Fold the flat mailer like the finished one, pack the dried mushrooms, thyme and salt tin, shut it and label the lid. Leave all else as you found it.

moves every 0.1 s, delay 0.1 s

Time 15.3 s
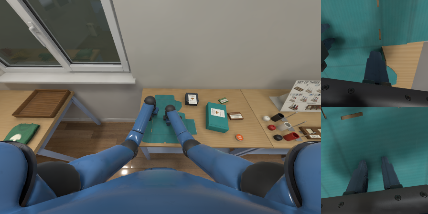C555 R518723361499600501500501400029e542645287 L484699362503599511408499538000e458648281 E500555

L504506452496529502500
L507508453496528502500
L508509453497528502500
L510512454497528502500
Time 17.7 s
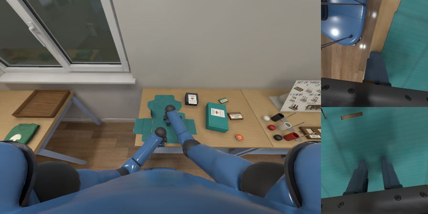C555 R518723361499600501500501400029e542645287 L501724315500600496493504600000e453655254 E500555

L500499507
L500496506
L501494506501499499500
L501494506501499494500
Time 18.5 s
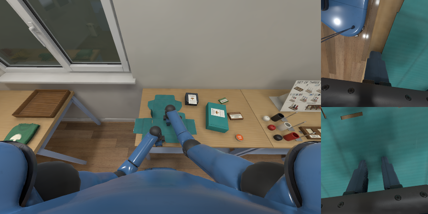C555 R518723361499600501499501400029e542645287 L501721315518598496495505600000e449655250 E500555

L500497506501513497500
L500495506501510499500
L501492507
L501490508502500500500
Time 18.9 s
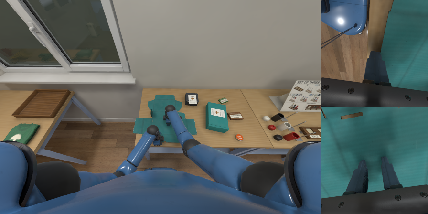C555 R518723361499600501499501400029e542645287 L500720315520598494508504600000e449655250 E500555

L501487511504499500500
L502483516509497502500
R501512495 L502481522514495503500
L503483527517494503500
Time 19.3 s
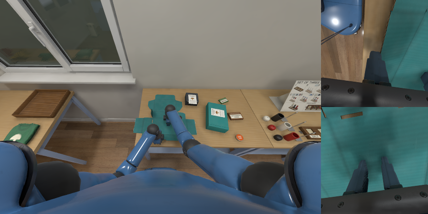C555 R518723361500600501499501400029e542645287 L500713320517598505503494600000e449655249 E500555

L503487531518494504500
L503494535518495504500
L502501534517496504500
L502505532517497504500
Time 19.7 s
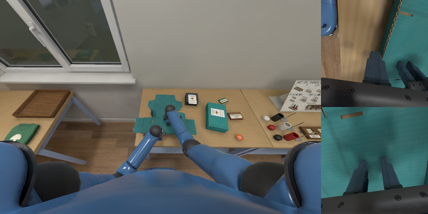C555 R517723361499600501499501400029e542645287 L501709332510595531498469595000e449655249 E500555

L501508529517498503500
L501515528513499502500
L500520526508499501500
L500515516504499500500
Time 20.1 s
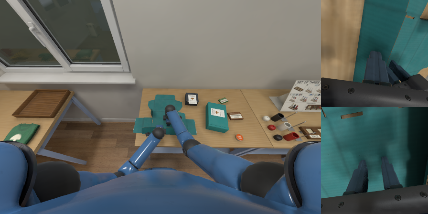C555 R518723361500600501499501400029e542645287 L501714343506587549497451587000e451655251 E500555

L499507506
L499504503
hold
hold
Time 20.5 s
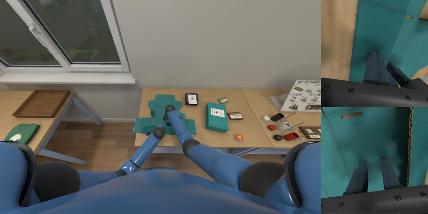C555 R517723361499600501499501400029e542645287 L501715344506586550497450586000e451655251 E500555

hold
L499494489496500500500
L499485476492501500500
L499487472489501498500
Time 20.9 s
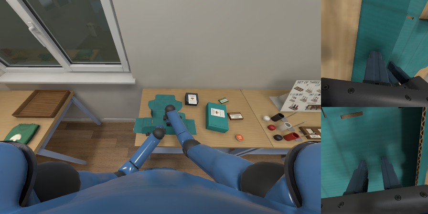C555 R517723361499600501499501400029e542645287 L501712339506589546497454589000e449655249 E500555

L498493475488501498500
L486499475491500500500
L473505475496500502500
L465508478499500503500
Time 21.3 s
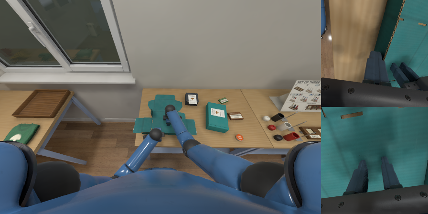C555 R517723360499600501499501400029e542645287 L495711327507594535497465594000e444655242 E500555

L462509483500500503500
L460512490500500503500
L460513498499500503500
L459513503499500503500
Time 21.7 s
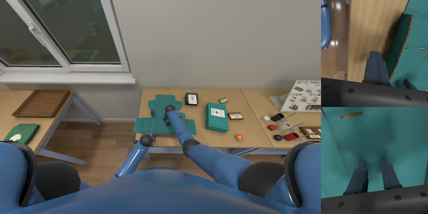C555 R518723361500600501499501400029e542645287 L478715322503594534499466594000e440653231 E500555

L461513507500500503500
L475511521
L490507536499500501500
L502497543495500498500
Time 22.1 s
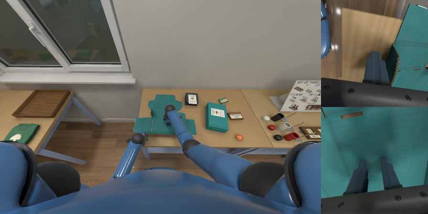C555 R518723361500600501499501400029e542645287 L466720330501594534500466594000e444654235 E500555

L510488539491500494500
L522486532489501491500
L533488524489501491500
L540494512488501495500
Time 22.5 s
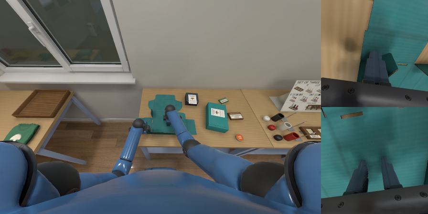C555 R518723361500600501499501400029e542645287 L475715344512597519498481598000e449655255 E500555

L542500500489501498500
L537508486493501500500
L529513477
L516510483
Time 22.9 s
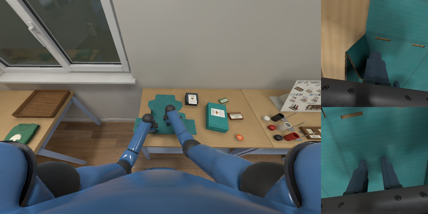C555 R517723360499600501499501400029e542645287 L490717339513599508499492600000e453654260 E500555

L502502497
L485494515500500499500
L471487526
L464480514
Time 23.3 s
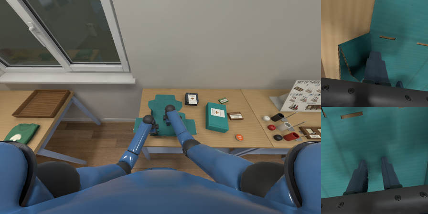C555 R517723361499600501500501400029e542645287 L485714343514599509499491600000e452653262 E500555

L465473496
L477465483
L491462479
L498475486
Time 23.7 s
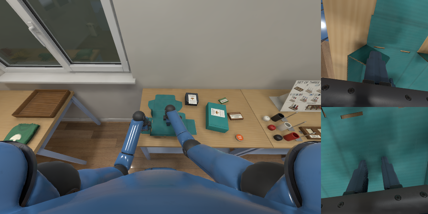C555 R518723361500600501500501400029e542645287 L475700337514599509499491600000e449655255 E500555

hold
hold
hold
hold
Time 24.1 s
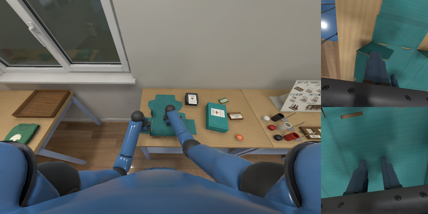C555 R518723361500600501500501400029e542645287 L475698336514599509499491600000e449655254 E500555

hold
R501505495 L510500509498486501500
R502496494500500500493 L519499517497472501510
R506478494502500500500 L523499519496467501509
R510459494504500500484 L523499517496467501524
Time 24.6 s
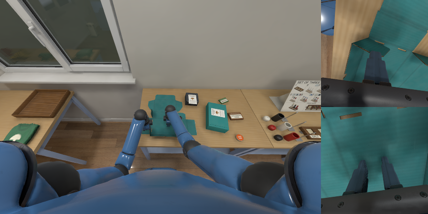C555 R518721358500600501499501400030e544647282 L480697340510599509472494596000e452654260 E500555

R513453490505500500500 L523498516497467501500
R514455487505500500482 L522498516497467501540
R517465479505500499500 L521501517497467500500
R521478470505500499495 L520506517496467500532
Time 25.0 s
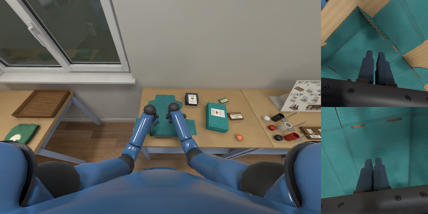C555 R524701354499600509500509400005e548651271 L490697348505600507429498571025e458650272 E500555

R524490462504500500500 L517514514496467501500
R525497459504500500500 L512520511497467501500
R525500457505500500500 L508524507497467501500
R524500457505500500500 L504528504497469500500
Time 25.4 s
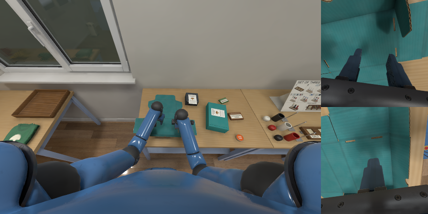C555 R534697337500599516500516401000e554655248 L496704354501600503404500527050e463647280 E500555

R524500457505500499500 L503536503498479500500
R524502458505500499500 L502541504499489500500
R523508462505500500500 L501531503
R521517468505500500500 L500518501
